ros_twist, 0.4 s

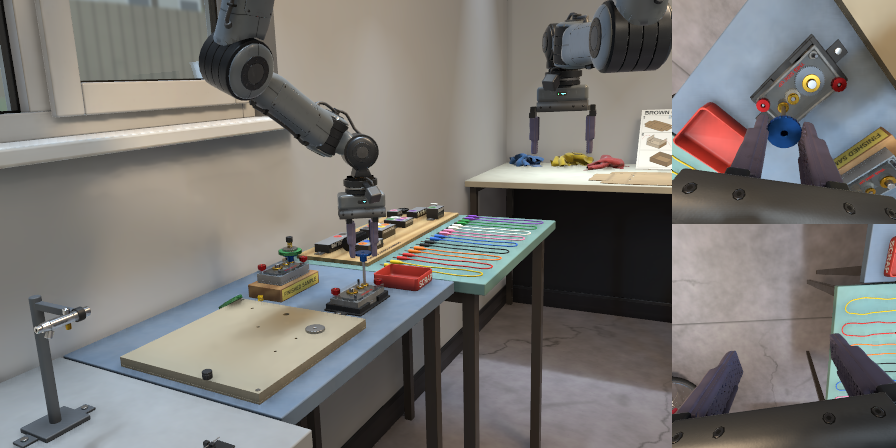R 508 -95 1100, 0 0 -100, 0 100 0, 94. L 331 280 908, -1 1 -100, -46 89 1, 34. Base. Camera -828 -188 1239, 89 40 -21, 40 -91 -6

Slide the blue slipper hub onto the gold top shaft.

right_twist: {linear: {x: 0.000, y: 0.000, z: 0.000}, angular: {x: 0.00, y: 0.00, z: 0.00}}
right_gripper: {position: 0.094}
left_twist: {linear: {x: 0.000, y: 0.000, z: -0.023}, angular: {x: 0.00, y: 0.00, z: 0.00}}
left_gripper: {position: 0.024}
cmd_vel: {linear: {x: 0.000, y: 0.000}, angular: {z: 0.000}}
